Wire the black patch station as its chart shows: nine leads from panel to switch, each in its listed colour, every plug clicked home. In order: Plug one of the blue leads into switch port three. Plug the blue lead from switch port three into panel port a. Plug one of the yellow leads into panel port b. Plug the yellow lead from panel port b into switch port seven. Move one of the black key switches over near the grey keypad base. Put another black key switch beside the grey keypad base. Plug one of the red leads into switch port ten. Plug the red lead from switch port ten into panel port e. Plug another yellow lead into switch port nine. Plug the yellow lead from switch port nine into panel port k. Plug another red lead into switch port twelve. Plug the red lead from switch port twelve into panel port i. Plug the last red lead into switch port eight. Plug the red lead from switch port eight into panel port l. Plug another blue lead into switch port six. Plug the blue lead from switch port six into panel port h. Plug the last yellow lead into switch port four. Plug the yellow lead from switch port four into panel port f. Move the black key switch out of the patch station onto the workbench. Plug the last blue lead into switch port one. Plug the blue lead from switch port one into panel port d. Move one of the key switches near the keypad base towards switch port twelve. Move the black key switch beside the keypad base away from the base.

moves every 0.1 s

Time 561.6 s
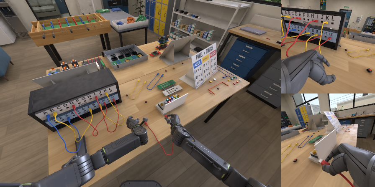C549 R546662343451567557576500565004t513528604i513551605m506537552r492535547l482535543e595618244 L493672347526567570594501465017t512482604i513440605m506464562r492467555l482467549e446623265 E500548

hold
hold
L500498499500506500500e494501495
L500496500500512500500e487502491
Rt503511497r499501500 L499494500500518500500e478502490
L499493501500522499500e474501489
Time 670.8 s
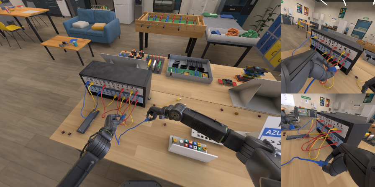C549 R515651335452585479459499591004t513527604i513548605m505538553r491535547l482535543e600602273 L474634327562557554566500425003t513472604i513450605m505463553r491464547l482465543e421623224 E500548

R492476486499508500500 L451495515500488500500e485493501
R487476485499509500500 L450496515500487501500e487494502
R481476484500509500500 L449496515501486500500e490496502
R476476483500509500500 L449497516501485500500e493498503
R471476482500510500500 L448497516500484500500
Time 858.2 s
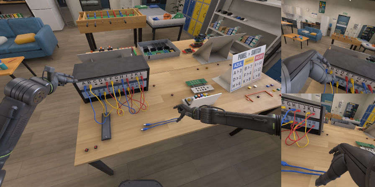C549 R557649340452588500501500600052t513497604i513585605m505537563r492533555l482533550e621567273 L424586350551562560576500435015t513480604i513441605m506463562r492466555l482467550e391599250 E500548

R470510494500497510500t500512500i500489500 L530529488497508503500
R461513493500496512500t500512500i500487500 L535534487497509503500
R456515492500495514500t500515500i500487500 L541540485496510504500
R454516492500495515500t500507500i500487500 L546545483495512504500
R457515492500495515500t500503500i500495500 L550548481495513505500
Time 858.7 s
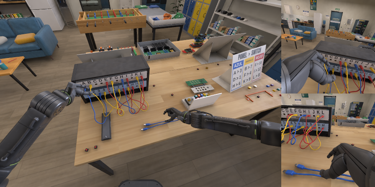C549 R540654338438578496495500600023t513516605i513565605m505537563r492533555l482533550e616580275 L440602345555568549566500425017t512481604i513440605m506463562r492466555l482467550e393603247 E500548

R462513492499496513500t500501500i500495500 L552549481496513505500
R470511493499497510500t500502500 L552549481496513506500e520520497
R476508495500498508500t500501500i500499500 L552549481496513506500e525523497
R485505497500499505500t500506499i500494499m500500499l500500499 L551549481496513506500e528524496
Rt500501500i500499500m500500499l500499500 L552549481496513505500e530523496
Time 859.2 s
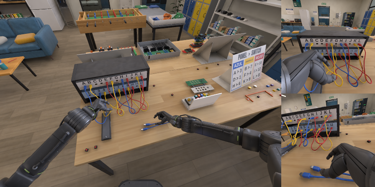C549 R527659335427568493490500599018t513518604i513560605m505536562r492533555l482533550e610591274 L463625336557575534551500414017t512482604i513440605m506463562r492466555l482467550e404613245 E500548

Rt500505499i500495499l500500499 L551549482497513506500e529520498
Rt500499500i500502500m500500501l501500500 L551548482497513506500e528518499
Rm500500501 L549546482497512506500e527516500
L546543483498511505500e526514501
L539537485498510505500
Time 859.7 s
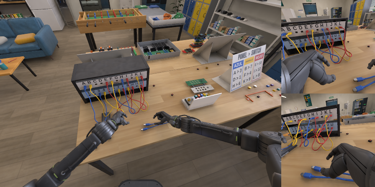C549 R526659335426567492490500599017t513519604i513560605m505536562r492533555l482533550e609592274 L485646329555581520534500406017t512482604i513440605m506463562r492466555l482467550e416621244 E500548

L532531488499508504500
L528527489499507503500
L525524490499506503500
L516516493499505502500
L508507496
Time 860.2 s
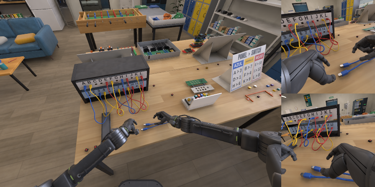C549 R526659335426567492490500600017t513519604i513560605m505536562r492533555l483533550e609592274 L497658324552585513524500403017t512482604i513440605m506463562r492466555l482467550e424624244 E500548

hold
L500499499500500500500
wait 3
L499499499
hold
L498499499
L499499499
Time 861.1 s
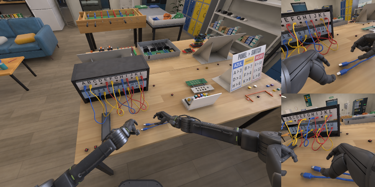C549 R526659335426567492490500599017t513519604i513560605m505536562r492533555l483533550e609592274 L498659324552585512523500403017t512482604i513440605m506463562r492466555l482467550e424624244 E500548

hold
hold
L508506501t500498500i500502500
L516513503t501492499i501507499m500500499r500500499
L523519505500501500500t500497500i500502500m499500500r500500501
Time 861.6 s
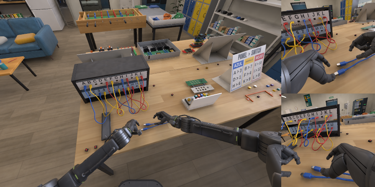C549 R526659335426567493490500600017t513519604i513560605m505536562r492533555l483533550e609592274 L501661325552585512523500403011t513478604i513444605m506463562r492466555l482467550e427625245 E500548

L523521505t501492499i501507499m500500499r500500499l500500499
L516520503t499503501i499497501m500500501r500500501l500500501
L509517501
L503510499
Lt500502500i500499500
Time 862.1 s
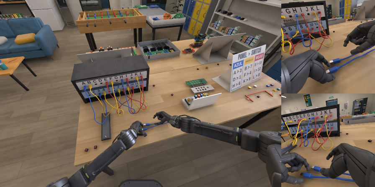C549 R526659335426567492490500599017t513519604i513560605m505536562r492533555l483533550e609592274 L507669326552585511522500402014t512479605i513442606m505463563r492466556l482467550e434627246 E500548

L499501499
Lt500495500i500505500
Lt500494500i500506500
Lt500494500i500506500
Lt500495500i501507500
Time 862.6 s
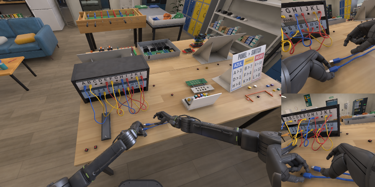C549 R526659335426567492490500599017t513519604i513560605m505536562r492533555l483533550e609592274 L507669326552585511522500402006t513474605i513448606m505463563r492466556l482467551e434627246 E500548

Lt500495500i501507500
Lt500495500i501507500
Lt500496499i500505498l501500499
Lt501490496i502511495m500500498r500500498l501500498
L500500499t502484493i503516492m500500497
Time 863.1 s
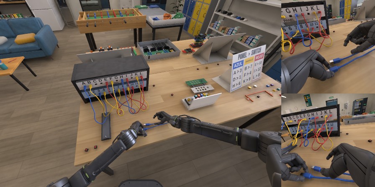C549 R526659335426567492490500599017t513519604i513560605m505536562r492533555l483533550e609592274 L507669326552585511522500402002t513472605i514452606m505463562r492466555l482467549e434627246 E500548

Lt502482493i503517493r500500497l500500498
Lm500500497l500500498
Lm500500497r500500498
Lr500500498l501500498
Lm500500497r500500498
hold
Lm500500497r500500498l500500498
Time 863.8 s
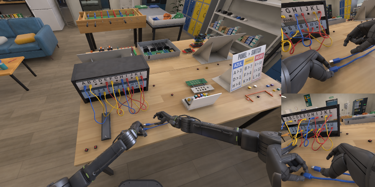C549 R526659335426567492490500599017t513519604i513560605m505536562r492533555l483533550e609592274 L507669326552585511522500402001t512471604i513452606m505463556r492467551l483467546e434627246 E500548

hold
hold
L500496498m500499498r500499498l500499499
L501493495
L502491489500496500500e502501493
L504491483500493500500
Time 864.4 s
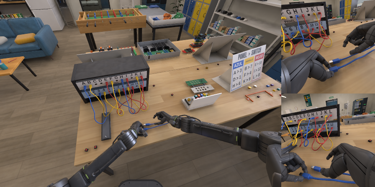C549 R526659335426567492490500599017t513519604i513560605m505536562r492533555l483533550e609592274 L507667325551585512523500403002t512471604i514452606m506462553r492466548l482466544e434627245 E500548

L506492479500490500500
L506494478501489500500
L505497481501491500500
L503499485500494500500
hold
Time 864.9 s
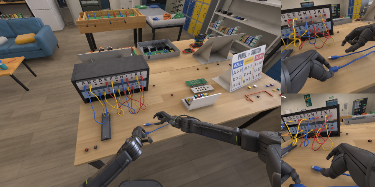C549 R526659336426567493490500599017t513519604i513560605m505536562r492533555l483533550e609592274 L510665317549585519536500407002t512471604i514452606m506462553r492466548l482466544e440629236 E500548

L500500496
hold
hold
hold
R500491495500501500500 L500491501500504500500
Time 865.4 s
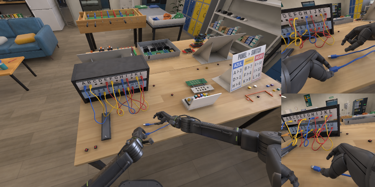C549 R526659335426567493490500600017t513519604i513560605m505536562r492533555l483533550e609592274 L510665316549585519537500407002t512471604i514452606m506462553r492466548l482466544e440629235 E500548

R500481490500503500500 L500482504500508500500
R500470485500505500500 L500472508500513500500
R500463481500507500500 L500466509500516501500
R499458479500508500500e519485483 L500461511500518501500e478492537
R499456478500508500500e518484484 L501459511500519501500e478489540
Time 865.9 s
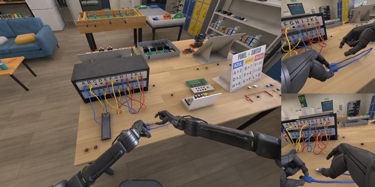C549 R526645329426568499499500600017t513519604i513560605m505536562r492533555l483533550e615588268 L510652320551586508516500401002t512471604i514452606m506462553r492466548l482466544e434627244 E500548

R500458479501507501500e515485486 L501461511500518501500
R500463482501507501500 L501465509500516501500
R500470484500506501500 L500471508500513501500t503483494r500499499l500499499
R499476487501504500500 L500477506499511500500
R499486488507502499500 L500486505493507500500
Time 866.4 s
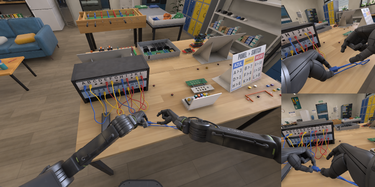C549 R527630322426567507509499600017t513519604i513560605m505536562r492533555l483533550e621582263 L511639323550586497495499400002t513471604i514452606m506462553r492465547l482465543e428623258 E500548

R499494489514501499500 L500493504486503501500
R499499490519500499500 L500498503481501501500r499499500e504488529
R498500490521500499500 L500499502479500502500e501484533
R498502490522500498500 L499500502478500502500e499481535
R498503490522500498500 L499500503478500502500e499480534
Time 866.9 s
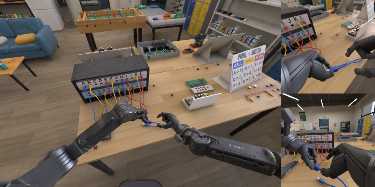C549 R526630319428564527509470595017t513519604i513560605m505536562r492533555l483533550e621588254 L511638324548583471494470405002t513471604i514452606m506462553r491464547l482465543e429618271 E500548

R498503490522500498500 L499500503479500502500e498478534
R498503490521500498500 L499500503479500502500e496474535
R498504490521500498500 L499501502479500502500e496472534
R498504491522500498500 L498501502479500502500e498472532
R498505491522500498500 L499501502479500502500e501473529
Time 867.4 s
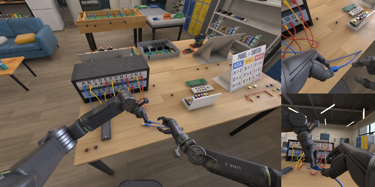C549 R526631316430555546507441581017t513519604i513560605m505536563r492533555l483533550e618596246 L511639324546571446495441419002t513471604i513452606m506462553r491464547l482465543e427607285 E500548

R498505491521500498500 L499500502480500502500e504475526
R498504493514499499500 L499500501486500501500
L499499500
hold
R499499499501500500500 L499499499
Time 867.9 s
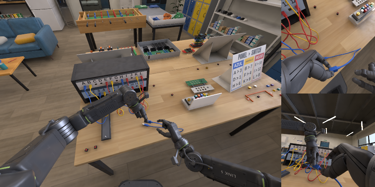C549 R526633314430548554506429571017t513519604i513560605m505536563r492533555l483533550e616599244 L511638325545562436496429429002t513471604i513452606m506462553r491464547l482465543e428600292 E500548

hold
hold
hold
R492503505500500501500
R484507510
R478511515500500502500
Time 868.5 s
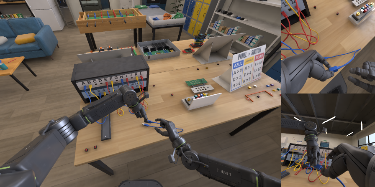C549 R523634317430547554507429570017t513519604i513560605m505536563r492533555l483533550e614602245 L511638325545562436496430429002t513471604i513452606m506462553r491464547l482465543e428600292 E500548

R477513516
R481511515
R486509511500500501500
R492505506
hold
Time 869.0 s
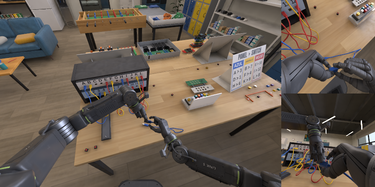C549 R516638322429545554509429570017t513519604i513560605m505536563r492533555l483533550e606609248 L511638325545562436496430429002t513471604i513452606m506462553r491464547l482465543e429600291 E500548

hold
Rt500502500i499499500
Rt500504500i499497500
R500500499
Rt500504500i500497500
Ri500496500
Rt500503500
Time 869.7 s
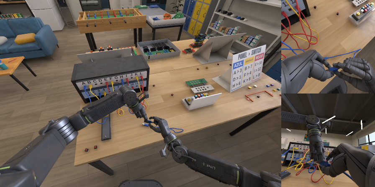C549 R516639322429545554509429570011t513523604i513557605m505536562r492533555l483533550e606609249 L511638325545562436496429429002t513471604i513452606m506462553r491464547l482465543e428600291 E500548

Rt500503500i500496500
Ri501496500
Rt500503500
Rt500498500i501496500
Ri500496500
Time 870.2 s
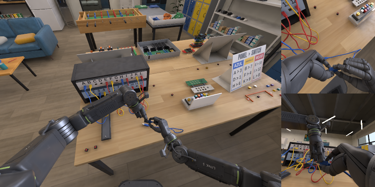C549 R516639322429545554508429570006t513526604i514551605m505536562r492533555l483533550e606609249 L511638325545562436496430429002t513471604i513452606m506462553r491464547l482465543e428600292 E500548

hold
Ri500496500
Rt500503499i500498499
Rt500508499i501494498m500500498r500501499l500500499
Rt501512497i502490496m500500497r500500497l500500498
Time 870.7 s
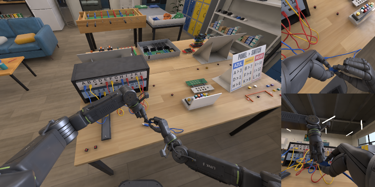C549 R516639322429545554509429570005t513525604i513548605m505536562r492534555l482533550e606609249 L511638325545562436496429429002t513471604i513452606m506462553r491464547l482465543e428600291 E500548

hold
Rt501511497i502489496m500500497l500500498
Rm500500497r500500498l501500498
Rr500500498
Rm500500497r500500498l500500498
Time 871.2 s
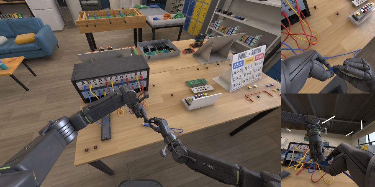C549 R516639322429545554509429570004t513526604i514548605m505537557r492533551l483533546e606609249 L511638325545562436496430429002t513471604i513452606m506462553r491464547l482465543e428600291 E500548

hold
Rm500500498r500500498l500500498
Rm500500498r500501498
Lt502487496i502513495
Lt501496499i501504499
Rm500501499r499501499l500501499 Lt500501500i500499500
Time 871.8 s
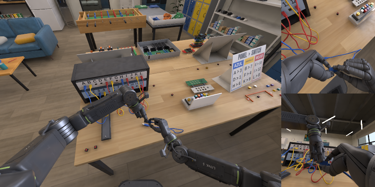C549 R516639322429545554509430570004t513526604i514548605m505537554r492534548l482533544e606609249 L511638325545562436496430429002t513472605i513452606m506462553r491464547l482465543e428600291 E500548

Lt500501500i500499500
Lt500501500i500498500
Lt500502500i499498500
Rt502510497m500500499r500501499l500501499 Lt500505500i499493500m500500501r500501501l500501501
Lt500505500m500499503r500501504
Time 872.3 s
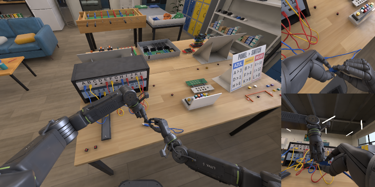C549 R516639322429545554509429570004t513526604i514548605m505538553r491535547l482534543e606609249 L511638325545562436496430429008t512475605i513448606m506462553r491465547l482465543e428600291 E500548

Lt500503500m500500504r500501503l500502504
Lm500501507r500501506l500501503
Lt500499500l501502503
L498497501m500500503l501500504e499494504
L496495503m500500502r500500502l501500503e497490507
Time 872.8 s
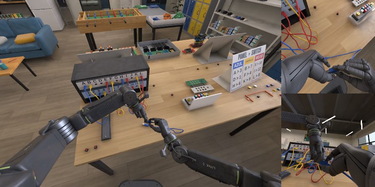C549 R516639322429545554509429570004t513526604i514548605m505538552r491535547l482535542e606609249 L511638325545562436496429429012t512478605i512443606m506463560r491466554l482468548e428600292 E500548

L494491507e494485510
L491488511l500500501e493481512
L488484516m500500501e491474515
R499499499499500500500 L485481518501500500500e489469515
R500499500493500500500 L488483511507500500500e484472510
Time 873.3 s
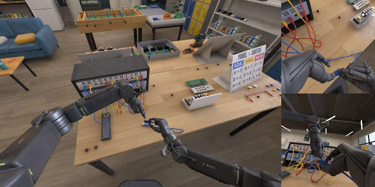C549 R516639322429545554509430571004t513526604i514548605m505538552r491535547l482535542e606609249 L507633330545562436496430429012t512477605i512443606m506463562r491466555l482467550e425591297 E500548

R500499501486501501500e505495502 L493487502514500499500e479478503
R500498501481501501500 L497491493519500498500e478488496
R499497501480500502500 L499492489521500498500e479495492
R499498501479499502500 L499493489521500498500
R500498501479500502500 L499494489521500498500
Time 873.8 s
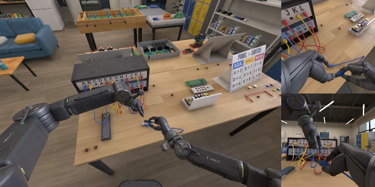C549 R516639323428556541510450586004t513526604i514548605m505538552r491535547l482535542e609606251 L506629330546576454495451413012t512477605i512443606m506463562r491466555l482467550e416585296 E500548

R500499501479500502500 L499495489521500498500
R500499501478500502500 L499496488521500497500
R500499501478500502500 L499496488521501497500e488513483
R500499501478500501500 L498497488521500498500e489515482
R500500501479500501500 L499498488521500498500e491516482
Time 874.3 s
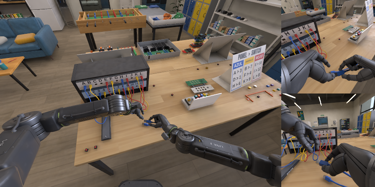C549 R516639323426564521512481597004t513526604i514548605m505538552r491535547l482535542e612599259 L505628326549585480493481402012t512477605i512443606m506463562r491466555l482467550e409589289 E500548

R500500501480500501500 L499499488520500498500e492514483
R501500500486500501500 L499499491514500498500e494509488
hold
R500499499
hold
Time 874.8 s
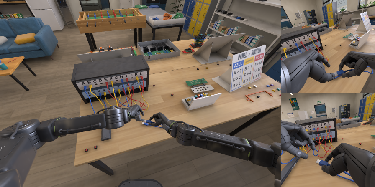C549 R517639323425566509512499599004t513526604i514548605m505538552r491535547l482535542e613594265 L505628324551586496493500400012t512477605i512443606m506463562r491466555l482467550e407593285 E500548

L500500499
hold
hold
L498508503501502500500t500504500i500497500
L496518507501503500500
L494530512500504499500
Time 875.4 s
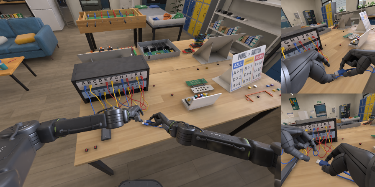C549 R516639323425566509512499599004t513526604i514548605m505538552r491535547l482535542e613594265 L504632326551586496491500400016t512481605i513441606m506463562r491466555l482467550e407593284 E500548

L493538515500505499500
L491543518500506499500
L491545519500507499500
L491543518500506499500e505503503
L492538516500505499500e507502505
